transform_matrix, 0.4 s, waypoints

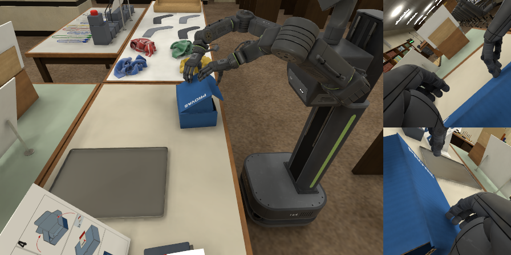R 561 -129 125, -5 22 -97, 63 76 14, 70, tips 13 -2 105, 18 80 105, 3 81 105, -11 81 102, -23 81 89. L 512 -16 177, 37 1 -93, -93 -2 -37, 70, tips 13 2 104, 18 -80 106, 3 -81 105, -10 -81 102, -23 -82 89. Base. Camera 627 838 642, -4 -76 -65, -100 5 1
right matrix: -0.774 0.632 -0.046 0.561 0.609 0.762 0.220 -0.129 0.174 0.142 -0.974 0.125; gripper: 0.070; thumb: 0.013 -0.002 0.105; index: 0.018 0.080 0.105; middle: 0.003 0.081 0.105; ring: -0.011 0.081 0.102; little: -0.023 0.081 0.089
left matrix: 0.023 -0.928 0.372 0.512 -1.000 -0.022 0.008 -0.016 0.001 -0.373 -0.928 0.177; gripper: 0.070; thumb: 0.013 0.002 0.104; index: 0.018 -0.080 0.106; middle: 0.003 -0.081 0.105; ring: -0.010 -0.081 0.102; little: -0.023 -0.082 0.089
base: 0.000 0.000 0.000

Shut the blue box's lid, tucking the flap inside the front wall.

right matrix: -0.774 0.631 -0.048 0.561 0.609 0.763 0.216 -0.130 0.173 0.138 -0.975 0.124; gripper: 0.067; thumb: 0.012 -0.002 0.105; index: 0.018 0.075 0.106; middle: 0.003 0.080 0.105; ring: -0.011 0.080 0.102
left matrix: 0.022 -0.928 0.372 0.512 -1.000 -0.020 0.009 -0.016 0.000 -0.372 -0.928 0.154; gripper: 0.071; thumb: 0.012 0.003 0.104; middle: 0.003 -0.080 0.105
